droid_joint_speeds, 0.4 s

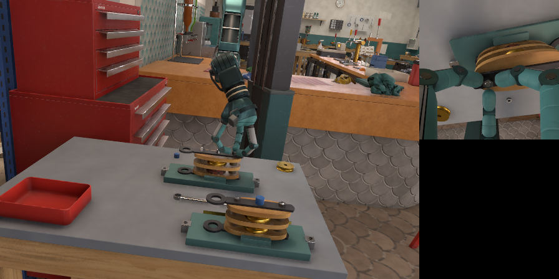R joints -69 26 77 30 -77 130, 204 477 940, 0 0 -100, 48 -87 1, 19, tips 0 -18 136, 15 9 137, -15 9 137. Torso joints 801. Base. Camera 544 1287 1277, -29 -90 -33, -96 28 10

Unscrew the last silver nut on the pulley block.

[-0.15, -0.12, 0.21, -0.71, 0.34, 1.20, 0.87, 0.000, 0.000, 0.000, 0.000, 0.000, 0.000, 0.000, 0.000, 0.000, 0.000, 0.000, 0.000, 0.000]
